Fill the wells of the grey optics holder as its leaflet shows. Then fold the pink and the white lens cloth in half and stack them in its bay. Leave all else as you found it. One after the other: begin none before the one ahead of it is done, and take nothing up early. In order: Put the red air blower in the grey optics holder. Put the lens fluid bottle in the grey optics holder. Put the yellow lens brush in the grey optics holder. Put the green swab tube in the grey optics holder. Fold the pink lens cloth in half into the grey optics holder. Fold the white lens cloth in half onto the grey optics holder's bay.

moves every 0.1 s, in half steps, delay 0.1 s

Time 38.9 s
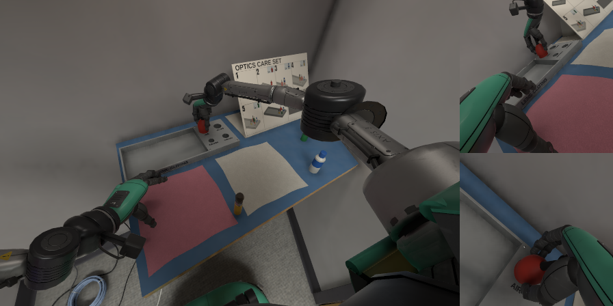C546 R473610395502600496439504579050t515513624i524578626m506578625r490542558l478541553e547545319 L451609305519591536496537407096t515512623i521394624m504394625r487393622l472396602e380526231 E477540

Rt500497500l501498503
Rl501498503
Rr500500502l501499503
Rr500500502l500500502
Rr500500502l500500502
Rr500500502
R502488500r500500502l500500502
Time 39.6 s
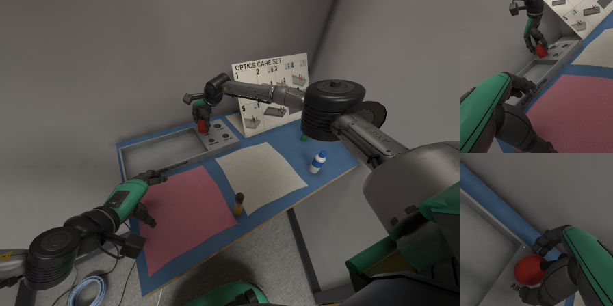C546 R473610395502600496439504579058t515510624i524584626m506583625r490541564l478538558e547545319 L451609305519591536496537407096t515512623i521394624m504394625r487393622l472396602e380526231 E477540

R502468500r500500502
R518446495500504500500t500499500i500501500m500501500
R544436488502510496500
R573446481502518494500e574454495
R595470476502522492500
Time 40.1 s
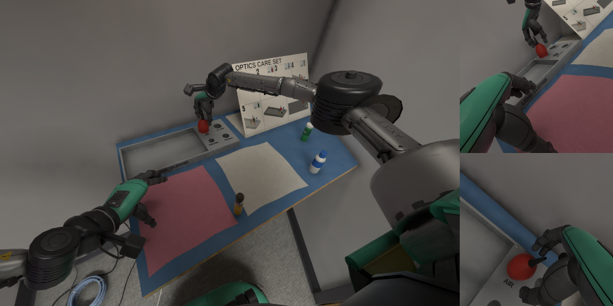C546 R479600394503600498443504582059t515510624i524584626m506584625r490541566l478539560e557538319 L452609305519591536496537407096t515512623i521394624m504394625r487393622l472396602e380526231 E477540

R609490473502524490500
R611498471500526490500
R611498471500526490500
R611498469501526488500
R609498465501526488500
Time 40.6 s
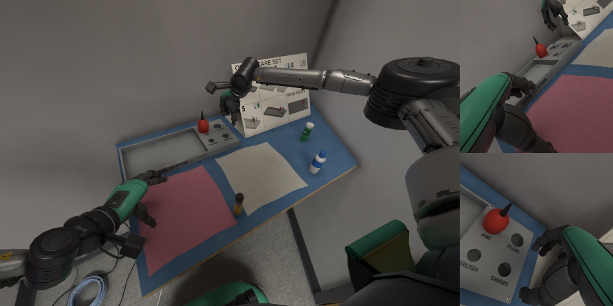C546 R509597387511599499465505594060t515509624i524585626m506584625r490541566l478539560e579534313 L451609305519591536496537407096t515512623i521394624m504394625r487393622l472396602e380527231 E477540

R606498459499526488500
R606498455499526488500
R604500451501526488500
R602500447502528490500
R600498444502528490500
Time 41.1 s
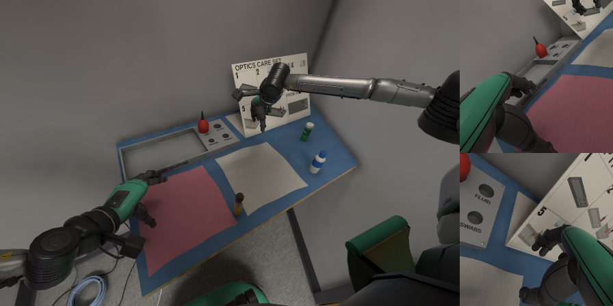C546 R534596378519598498486505599060t515509624i524585626m506584625r490541566l478539560e597534302 L451609305519591536496537407096t515512623i521394624m504394625r487393622l472396602e380527231 E477540

R597498440499526488500
R593498436499526488500
R591498434499526488500
R591498430501526488500
R589500430501526488500
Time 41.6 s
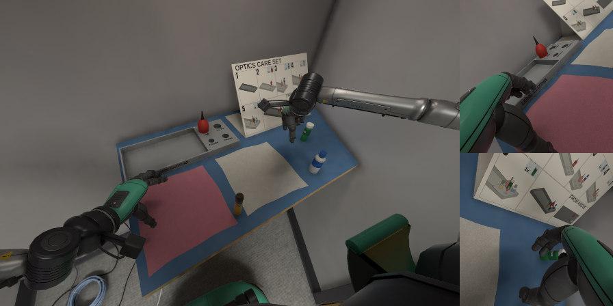C546 R559596364526596494510503599060t515509624i524585626m506584625r490541566l478539560e611538285 L451609305519591536496537407096t515512623i521394624m504394625r487393622l472396602e380527231 E477540

R587500432502526490500
R577498440500522490500
R562498453500518492500e517518443
R539500470500512494500
R517500487
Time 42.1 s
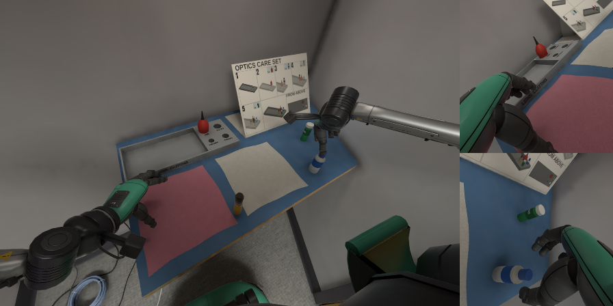C546 R579595350532594491529499596060t515509624i524585626m506584625r490541566l478539560e619541270 L451608305519591536496537407096t515512623i521394624m504394625r487393622l472396602e380526231 E477540

hold
R500500500498500500500
hold
hold
R504518502t500506500i500495500m500495500
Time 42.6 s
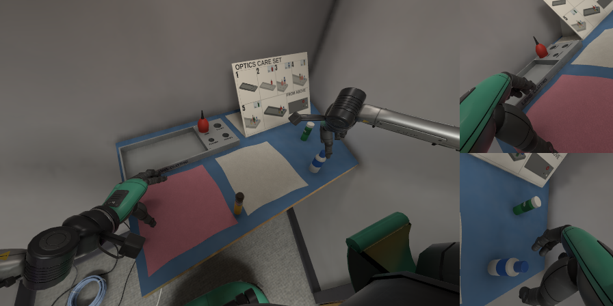C546 R580595349532594490530500596060t515509624i524585626m506584625r490541566l478539560e619541270 L452608305519591536496537407096t515512623i521394624m504394625r487393622l472396602e380526231 E477540

R506538502
R504560502i500495500m500495500
R502568500t500501500i500499500m500499500
R500562500t500506500i500497500m500497500r500500499l501501499
R500546498t500501500i500498500m500498500r500499500l501501500
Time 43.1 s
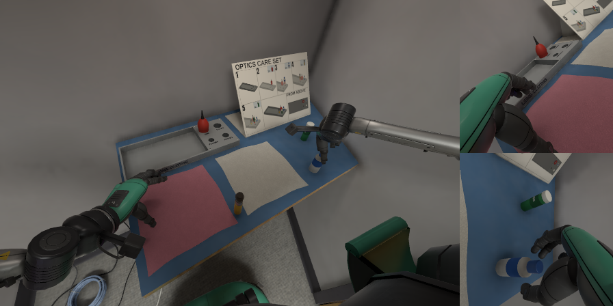C546 R581609349533594490530500595048t515516624i524579626m506579625r490541566l478539560e618541272 L452608305519591536496537407096t515512623i521394624m504394625r487393622l472396602e380526231 E477540

R498526498t500505500i500497500m500497500l501500500
Rt500499500i500499500m501500500r500500501
R500508498t500504500i500495500m500495500
Rt500504500i500494500m500495500
Ri500494500m500495500
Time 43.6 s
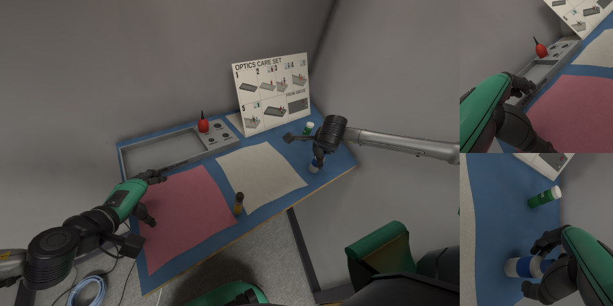C546 R581611350533594490530499596040t515519624i524575626m506574625r490540564l479539559e618541273 L452608305519591536496538407096t515512623i521394624m504394625r487393622l472396602e380526232 E477540

Rt500504500i500494500m500495500
Rt500504500m500496500
Ri500499500
Ri500497499m500499499
Rt500508498i499493498m500496498r500501500l500501498
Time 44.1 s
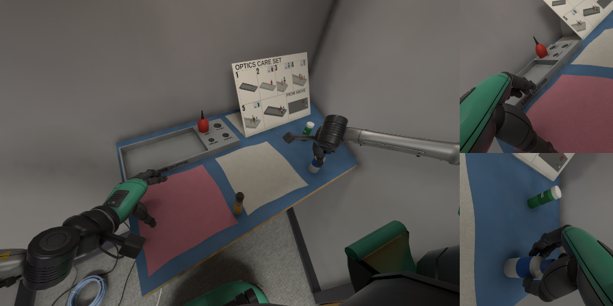C546 R581611349533594490530499595029t515525624i524570626m506569625r490540563l479539559e618541273 L452608305519591536496537407096t515512623i521394624m504394625r487393622l472396602e380526231 E477540

Rt501515496i499490497m500493497r500501498l500500497
Rt501515496r500500497l501500497
Rt501516496i499489498m500493498r500501497l501501498
Rl501501498
Rr500501497l500500498
R500506498t502515496l500500498
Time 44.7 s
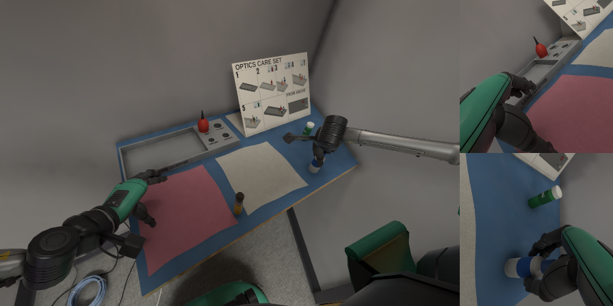C546 R581611349532594490530499595026t515526624i524568626m506567624r490542559l479540555e618541273 L452608305519591536496537407096t515512623i521394624m504394625r487393622l472396602e380526231 E477540

Rt502514497i498491498m500495499r500501497l500500498
R498494498t502511497i498492498m500496499l500501498
R494476500498498500500i499493498r500501498l500501498
R479460515500494500500t502510498
R451458532500490500500t502506499i499495499m500498500l500501499
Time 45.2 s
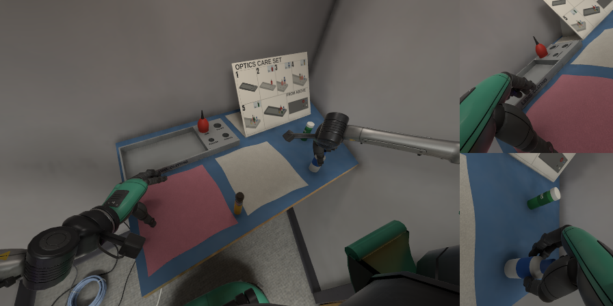C546 R579607350533594490528500596027t515525624i524568625m506567625r490543556l478541552e617541273 L451608305519591536496537407096t515512623i521394624m504394625r487393622l472396602e380526231 E477540

R426466547500484500500t501507499
R412476554500482498500t501509498i499494499e464482584
R408484558500480500500t501510498m500497499e454478584
R408486558500480500500
R408488556500480500500t501509498
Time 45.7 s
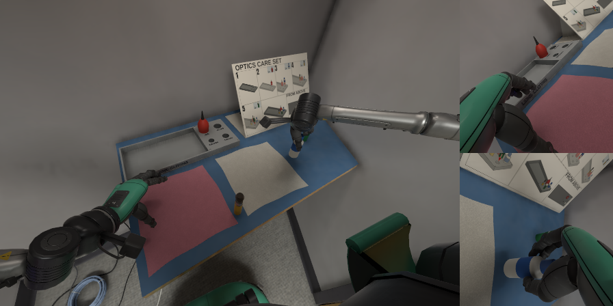C546 R558602363534594495513500599027t516525624i524569626m506567625r490543556l478542551e607537292 L451608305519591536496537407096t515512623i521394624m504394625r487393622l472396602e380526231 E477540

R408486556500480500500t501508498
R408486558502480502500t501507498m500498499
R409486558502480502500
R409486558502480502500
R408486556500480500500t501511498i499493498m500497499
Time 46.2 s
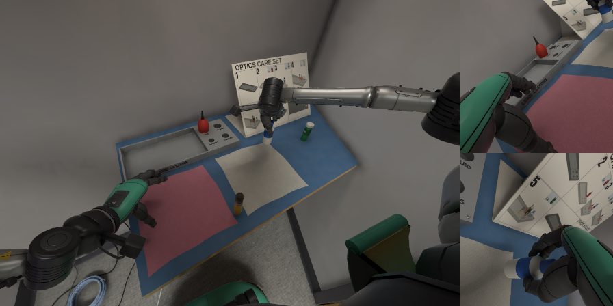C546 R533599377534594501495500600028t516525624i524568626m506567625r490543556l478542551e589533308 L451608305518591536496537407096t515512623i521394624m504394625r487393622l472396602e380526231 E477540

R408488556500482500500t501513497i499492498m500496499
R408486558502480500500
R410486558502480502500e420490536
R410486558502480502500i498492498e419494530
R408486558502480502500t501511498
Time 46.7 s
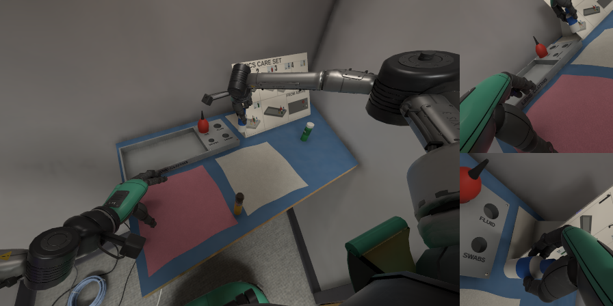C546 R509596391533594507478501598027t515525624i524568626m506567625r490543556l478542551e568532317 L451609305519591536496537407096t515512623i521394624m504394625r487393622l472396602e380526231 E477540

R408488556502480500500i498493498
R416496554502482500500
R430518545502484500500t501510498m500497499
R453536532502488502500i499493499
R477544517t501509498m500498499
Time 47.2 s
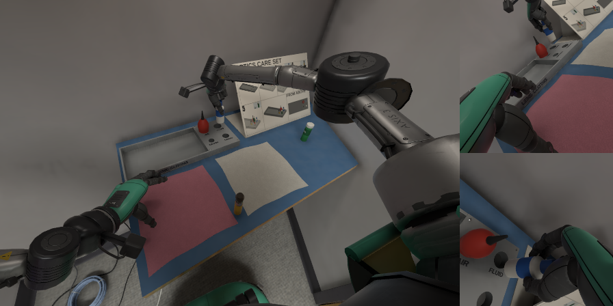C546 R488598402532594511464501593027t515525624i524569625m506567625r490543556l478542551e547536320 L452609305519591536496537407096t515512623i521394624m504394625r487393622l472396602e380526231 E477540

R496536506i499494499
R502518502502500500500t501508498
hold
Rt501507499m500498500
hold
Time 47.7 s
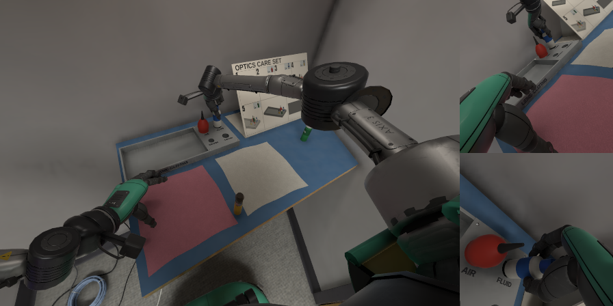C546 R487603403532594512464500593028t515525624i524569626m506567625r490543556l478542551e544539320 L451609305519591536496537407096t515512623i521394624m504394625r487393622l472396602e380526231 E477540

R502498500500500502500t501509498
R504496504498500506500m500498499
R504498504498500508500t501507498
R502504502t500506499i500495499
R498512498
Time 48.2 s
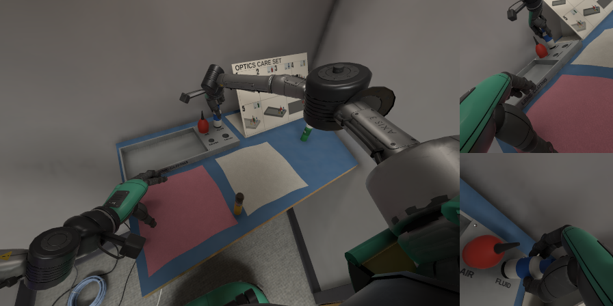C546 R488603404528595511464500593028t515525624i524569626m506567625r490543556l478542551e546539320 L451609305519591536496537407096t515512623i521394624m504394625r487393622l472396602e380526231 E477540

R498516500t501509498i499494498
R500520500
R502522500t501510498i499493499m500497500
R502524498t501511498i499493499
R500522498t501512497i499492498m500495499
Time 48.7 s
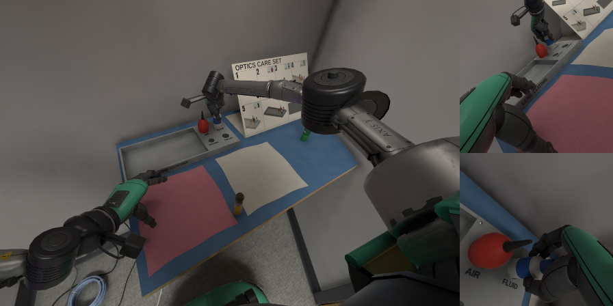C546 R488609403528595511464500593027t515525624i524569626m506567625r490543556l478542551e545542320 L451609305519591536496537407096t515512623i521394624m504394625r487393622l472396602e380526231 E477540

R500514500t501510498i499492498m500496499
R500506500t501508499i499493499m500497499
Rt501506499i499495499m500498499
Rt501506499m500499500r500500501l501500501
Rt501504499i499496499r500499502l501499501
Rm500500499r500499503l501499502
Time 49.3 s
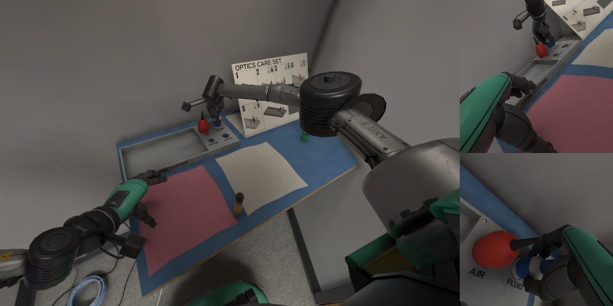C546 R487610404528595512463499593028t515524624i524568626m506567626r490543557l478541552e544543320 L451609305519591536496537407096t515512623i521394624m504394625r487393622l472396602e380526231 E477540

Rm500500499r500499503l501499502 Li501500500r500508501l500501501
Rr500499503l500499502 Li502500500m501500500r500538496l502520507
Ri500497499m500499500 Li502500500m502500500r502563471l505552498
Lr502554450l507563471
Lr502527451l505542452
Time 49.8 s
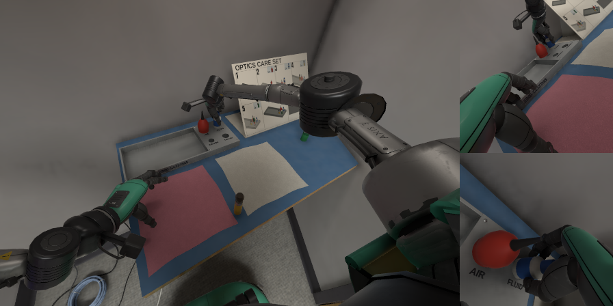C546 R488610404528595512463500593028t515524624i524568626m506568625r490541561l478540555e544543320 L451609305519591536496537407096t515512623i523394624m506394625r489455595l477448600e380526231 E477540

Lr501505473l502513461
Ll500499482
Lr501500498
Rt501508498i499494499m500497499 Lr500500498l501500498e502492504
Rt502513497i499492498m500495498r500501499l501501499 Le509482512
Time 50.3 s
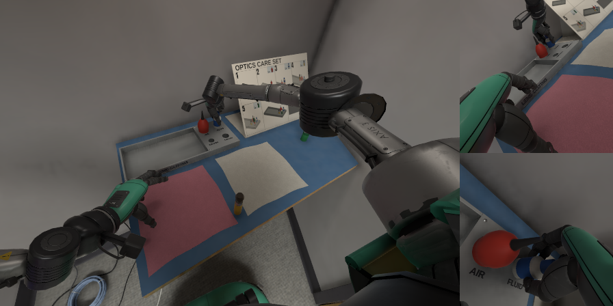C546 R488610404528595511463500593028t515524624i524569626m506568625r490541561l478540555e544543320 L451609305519591536496537407096t515512623i523394624m506394625r490460567l478461561e380526232 E477540

Rt502513497r500501497l501501498 Le513474519
Rt501506499i499496499m500498499r500500499l500500499 L492494496496502502500t500495501i501509501m500506500e512464505
Rt500499500i500501500m500501500r500499501l500499501 L475486489492504504500t500489501i501514501m500511500e503454480
Rt500499500m500502500 L453472480486506511500t500489501i500514500m500512500e494446444
Rt500498500i500502500m500502500l500500501 L435458473481510515500t500488500i500511500m500512500e498420420
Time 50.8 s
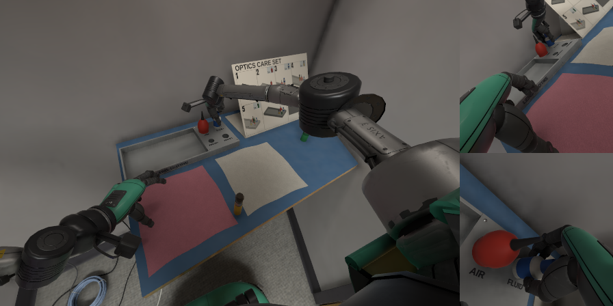C546 R488610403528595511463500593029t515524624i524569626m506568625r490541560l479540554e544543319 L448607304518593533494534406086t515504624i524406625m506402625r490460566l479461560e381516228 E477540

Rt500498500i500502500m500503500 L422450467477514517500t500488500i500512500m500512500e520390415
Rt500497500i500503500m500503500 L418446464475516519500t500487500i500506500m500512500e551368426
R500488500t500494500i500507500m500507500r500500502l500500502 L416446464475514519500t500494500i500505500m500505500e577364440
R500466500i500505500r500499505l501499503 L414446466475512519500t500496500i500503500m500505500
R502450498l501499504 L431454473479510515500t500498500i500502500m500501500
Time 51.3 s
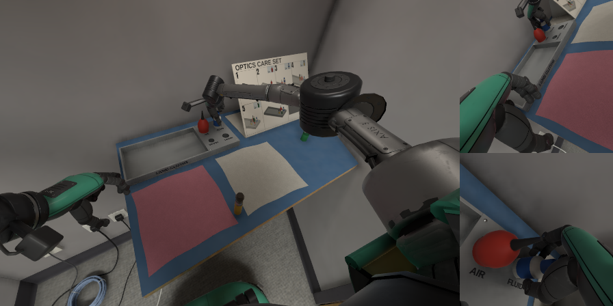C546 R488609403528595511463500593040t515519624i524575626m506574625r490541561l478540556e545541320 L428594294507599512480514403056t515489624i524418625m506417625r490460566l479461560e394487211 E477540

R504448494500500502500i499501500r500500502 L457468482484506509500t500488499i499506500m500507499r500499498l500500498
R506452492498498504500r500500501 L473484489490504506500t500499500i500501500m500501500r500499500l499500500e530474493
R506452492498498504500m500500501l500500501 L478490491492504506500t500491499i500505499m500506499r500499499l500500499e512490489
R505454488500498506500r500500501 L478490493492502506500t500504500i500498500m501499500r500500501l500500501e505494488
R518464463501496516500 L486492495
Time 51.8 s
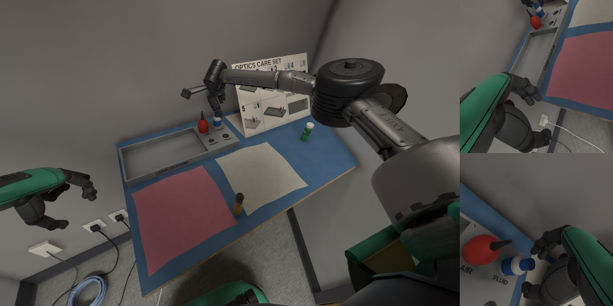C546 R489595401525596512462499593045t515517624i523577626m506577625r491540565l479539559e552535320 L418587288501600501474501403043t515481624i524424625m506423625r490459565l478461559e402480207 E477540

R539474434501490528500 Lm500497501
R552486414500488536500
R554494405500486538500
R552498406500486538500
R550500406500486538500
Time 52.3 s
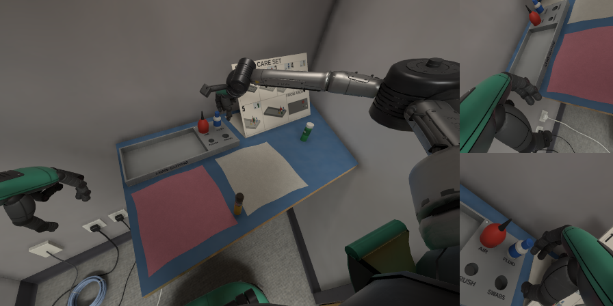C546 R498592384499599514456487589045t515517624i523577626m506576626r491540566l479539559e586536310 L418587288500600500474500403050t515486624i523421625m506420626r490460566l478461560e402480206 E477540

R548502408500486538500
R550502408500486538500
R550502410498486538500
R550502412498486538500
R541502426499488532500
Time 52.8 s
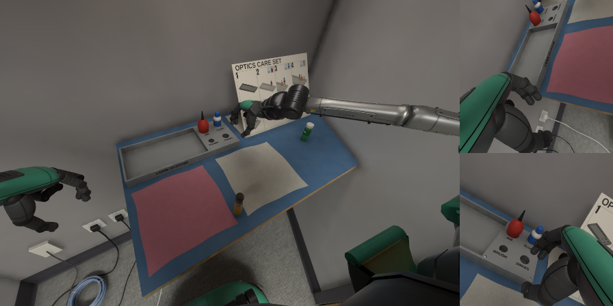C546 R511591362466593511452472583045t515517624i523577626m506576626r491540566l479539559e611539286 L418587288500600500474500403050t515486624i523421625m506420626r490460566l478461560e402480206 E477540

R531504443499492524500
R517502467499494514500 L498500500
R505502488
hold
hold
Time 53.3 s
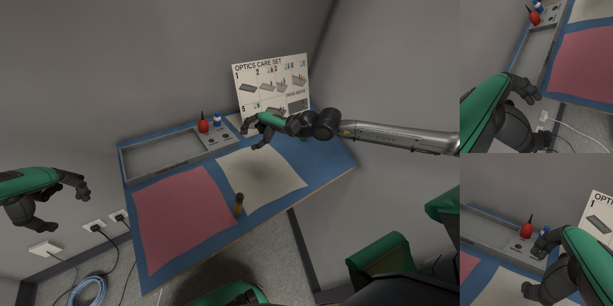C546 R517592352452587508452466581045t515517624i523577626m506576626r491540566l479539559e616539276 L418587288500600500474500403050t515486624i523421625m506420626r490460566l478461560e402480206 E477540

hold
hold
hold
L500500500502502500500
L500500502504504500500
L502500502506504500500
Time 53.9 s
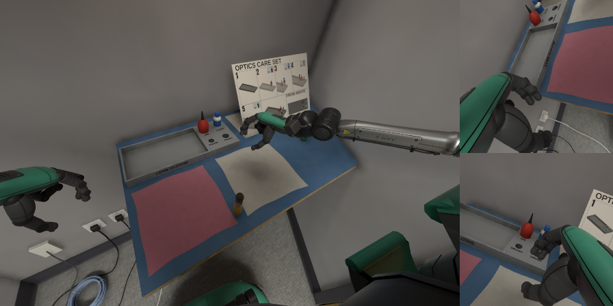C546 R517592352452587508452466581045t515517624i523577626m506576626r491540566l479539559e616539277 L418587288500600501474501404050t515486624i523421625m506420626r490460566l478461560e401480206 E477540

L502500502508506498500
L502500504510508498500
L500500506514510497500
L498500508518510497500
L497498512522508497500
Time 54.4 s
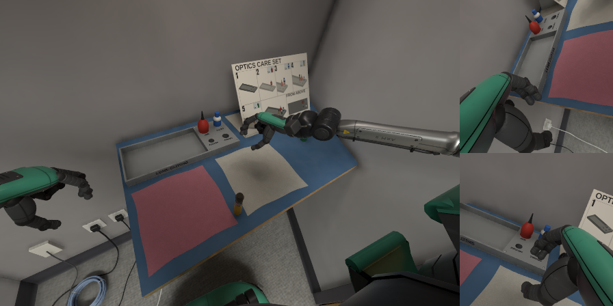C546 R517592352452587508452466581045t515517624i523577626m506576626r491540566l479539559e616539277 L418587290502600510467510406050t515486624i523421625m506420626r490460566l478461560e394487201 E477540

L493496514526504499500
L487492521530500499500e458558460
L477486525532492499500e454574450
L463482532532482499500e453588442
L451478534532474497500e462594446
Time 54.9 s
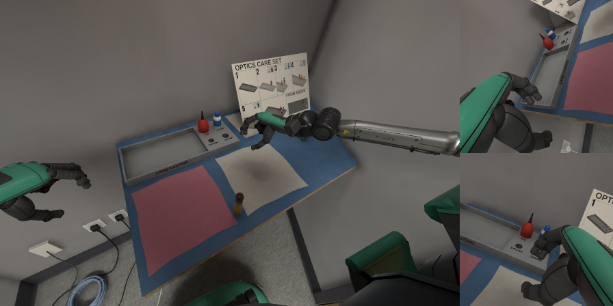C546 R517592352452587508452466581045t515517624i523577626m506576626r491540566l479539559e616539276 L413584296501593536470535411050t515486624i523421625m506420626r490460566l478461560e384503189 E477540

L447480534528466493500e466608447
L451482534522460489500e472616461
L465492534511460483500e477622481
L485504533503466480500e482622503
L515514533495476480500e485622523
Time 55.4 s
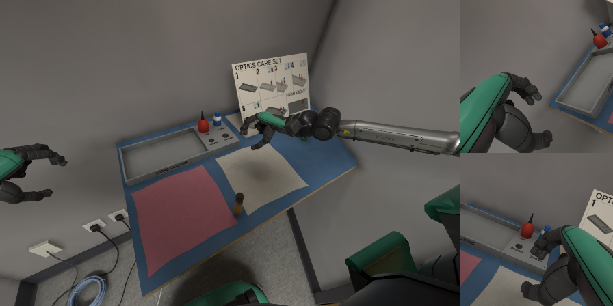C546 R517591352452587508452466581045t515517624i523577626m506576626r491540566l479539559e616539276 L402581304497587550500550413050t515486624i523421625m506420626r490460566l478461560e378532181 E477540

L545518532489488482500e492614542
L577522531483502485500e497602564
L601520524477514487500e501586578
L621512517476524493500e506570590
L630508506476532499500e512554598
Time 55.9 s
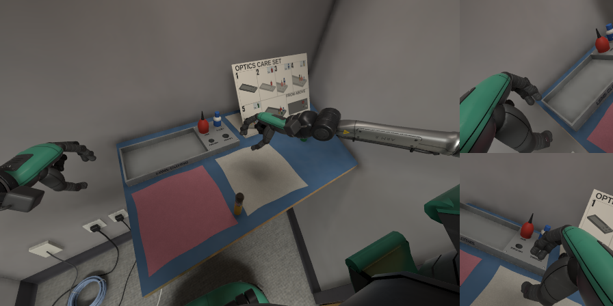C546 R517592352452587508452466581045t515517624i523577626m506576626r491540566l479539559e616540276 L420587312510592537508536407051t515486624i523421625m506420626r490460566l478461560e376557198 E477540

L632502494478538505500e516538597
L627500482478544509500e520524597
L617498475478544511500e522512593
L603496469483544515500e524502585
L587496466485542517500e523494575
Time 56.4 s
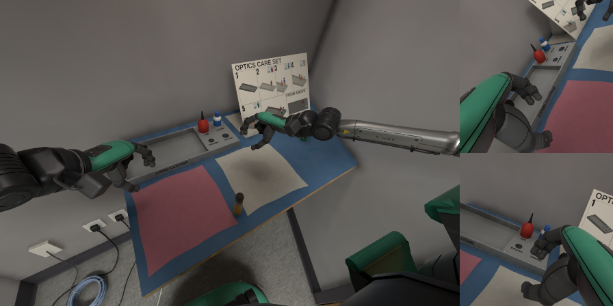C546 R517592352452587508452466581045t515517624i523577626m506576626r491540566l479539559e616539276 L453588309513598513472516405051t515486624i523421625m506420626r490460566l478461560e381563223 E477540

L571496465487538517500e521490565
L555498468491530514500e520488553
L539498472493524512500e516490539
L525498481494518508500e511492528
L515498487496510504500e507496516
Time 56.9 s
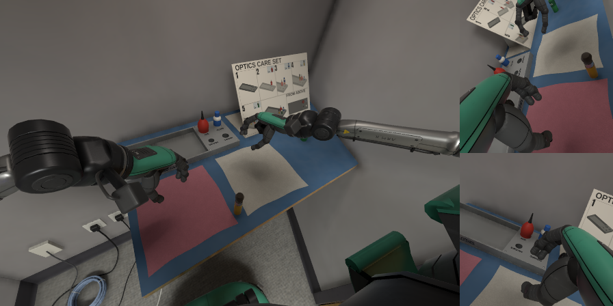C546 R517592352452587508452466581045t515517624i523577626m506576626r491540566l479539559e616540276 L468588301501600501445502417051t515486624i523421625m506420626r490460566l478461560e385560236 E477540

hold
hold
L500500500500500500500
hold
L502500500502500502500
L520500501504502506500
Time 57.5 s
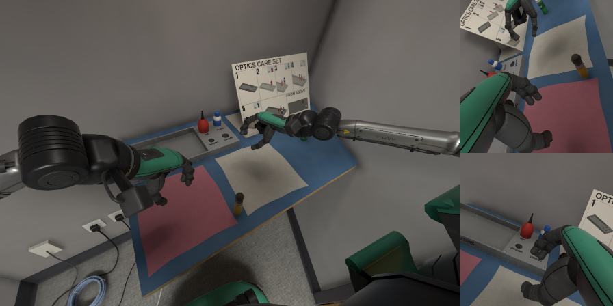C546 R517592352452587508452466581045t515517624i523577626m506576626r491540566l479539559e616539276 L470587300500600500443500418051t515486624i523421625m506420626r490460566l478461560e385560237 E477540

L544502502509504512500
L572502505515504517500
L592502508521506523500
L606504507523508525500
L610504505525508527500
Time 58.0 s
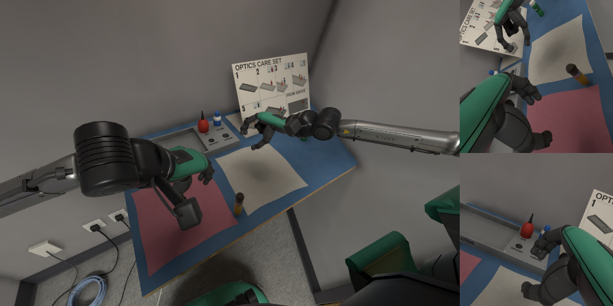C546 R517592352452587508452466581045t515517624i523577626m506576626r491540566l479539559e616539276 L485588303485598511439500421051t515486624i523421625m506420626r490460566l478461560e400560256 E477540

L606508505525508527500
L598514506523506523500e611478563
L568530503515504515500
L534538500508502508500
L508530500
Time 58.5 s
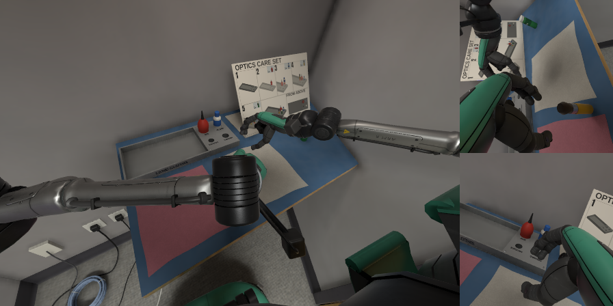C546 R517592352452587508452466581045t515517624i523577626m506576626r491540566l479539559e616539276 L507594306466590528435500424051t515486624i523421625m506420626r490460566l478461560e422558270 E477540

hold
hold
hold
L502520504t500496501i500503500m500503500
L500542510t500494501i500505500m500505500
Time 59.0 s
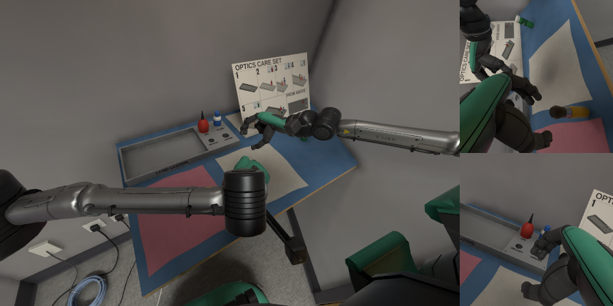C546 R517592352452587508452466581045t515517624i523577626m506576626r491540566l479539559e616539276 L508595306467590529435500424050t515486624i523421625m506420626r490460566l478461560e422559270 E477540

L498564508t500494500m500505500
L498574502t500495500i500505500m500505500
L500568500t500495499i500503500m500503499
L500550500t500499500m500502500
L500526500t500495499i500502499m500503499e500504498
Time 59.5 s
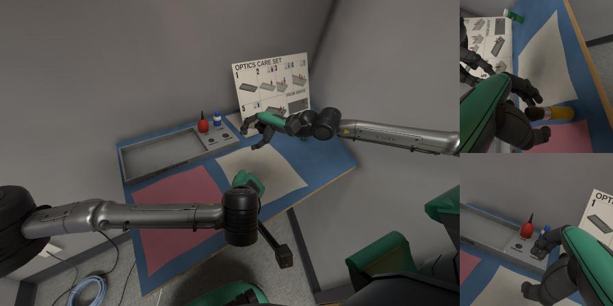C546 R517592352452587508452466581045t515517624i523577626m506576626r491540566l479539559e616539276 L507612307466590529435500424035t515478624i523428625m506427625r490460566l478461560e422566267 E477540

L500510498t500501500i501500500m500501500
L500506498498502500500
L500506498t500499501i500501501m500502501
Lt500494500i500507500m500507500
Lt500496500i500505500m500505500
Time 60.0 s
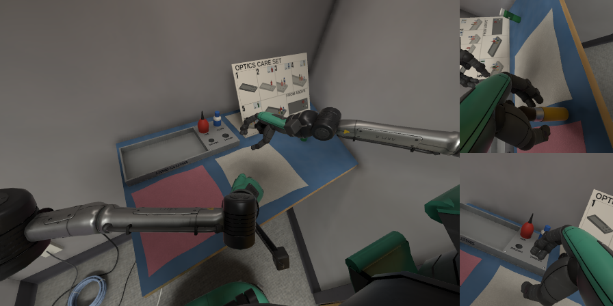C546 R517592352452587508452466581045t515517624i523577626m506576626r491540566l479539559e616539277 L508613307467590529434500424032t515477625i524429626m506430625r490460564l478461560e422565268 E477540

Lt500495500i500506500m500505500
Lt500496500i500505500m500504500
hold
Lt500497499i500502499m500501499
Lt500490497i499505498m500503498r500500499l501500498
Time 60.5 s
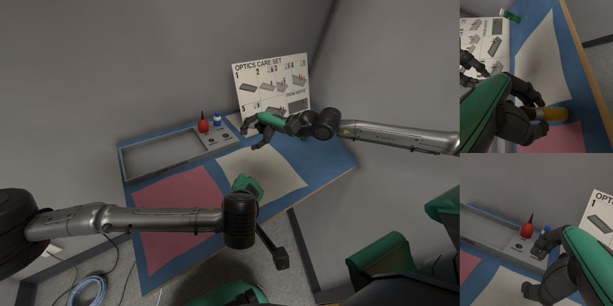C546 R517592352452587508452466581045t515517624i523577626m506576626r491540566l479539559e616539277 L508613307467590529434500425019t515471624i524436625m506437625r490460564l478461559e422565268 E477540

Lt501484495i498508497m500506497r500500497
Lt502483494m500507497l501499497
Lt502483494i499508497r500500497
Lt502482494i499510497m500504499l501500498
Lt502484495r500499497l500500498
